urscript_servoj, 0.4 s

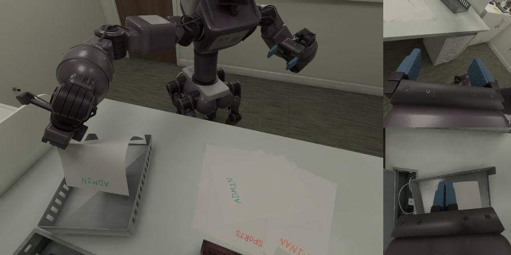R joints 92 102 -55 57 -116 97 98, 641 -814 971, -29 -53 -79, -87 48 0, 2. L joints 54 46 0 144 -95 64 -1, 544 86 951, 16 -94 -30, -96 -22 18, 94. Torso joints 62. Camera 1112 -635 1373, -63 30 -72, 45 89 -2
servoj([1.6130, 1.7821, -0.9657, 0.9962, -2.0228, 1.6978, 1.7161]) # right
rq_move(251) # right
servoj([0.9510, 0.8004, -0.0005, 2.5144, -1.6586, 1.1256, -0.0148]) # left
rq_move(0) # left
set_torso([0.062])

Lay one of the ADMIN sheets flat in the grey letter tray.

servoj([1.5320, 1.7719, -0.9868, 1.0047, -1.9735, 1.6191, 1.7664]) # right
rq_move(247) # right
servoj([0.9499, 0.8006, 0.0010, 2.5144, -1.6574, 1.1255, -0.0156]) # left
